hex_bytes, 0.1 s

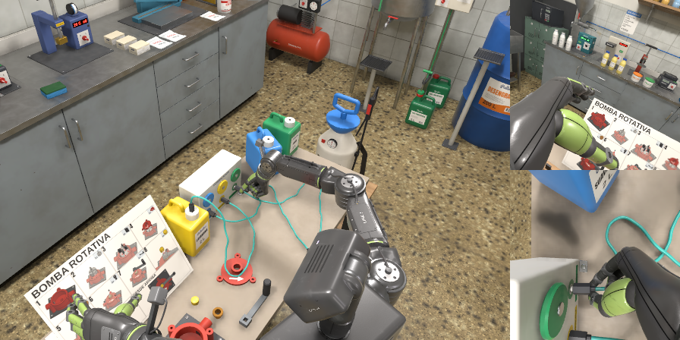R 0 1123 1144, -77 63 -5, 55 70 46, 0, tips 10 41 122, 15 59 126, 6 44 68, -10 40 60, -21 40 54. L -265 772 462, -25 51 82, 97 18 19, 96, tips 15 12 123, 21 -106 124, 4 -106 125, -13 -107 122, -28 -104 102. Base. Camera 1180, 3 66 75, 100 -4 0

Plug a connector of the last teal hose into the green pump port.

8177EE812800800800FF78047C08247FD84282D8018017EA8008008007FC80A7F18017FF806800800800000800800800800800800800800800800800800800800800800800800
